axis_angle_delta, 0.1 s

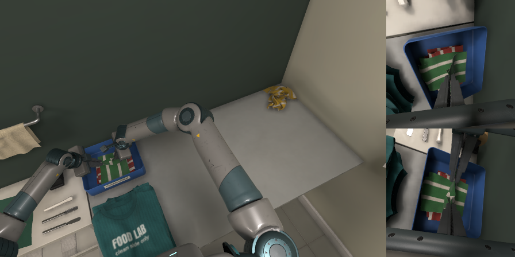R 765 78 134, 31 32 -89, 94 0 33, 3. L 766 168 133, 31 -32 -89, 94 0 33, 4. Base. Camera 54 -48 1119, 56 -23 -79, -42 -91 -4

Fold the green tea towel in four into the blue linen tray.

right position: -1.8 0.0 -2.6; rotation: 0.01 0.96 -0.29 1.9; gripper: 0.0
left position: -1.8 0.0 -2.6; rotation: -0.03 0.99 -0.12 2.1; gripper: 0.0
base: 0.0 0.0 0.0
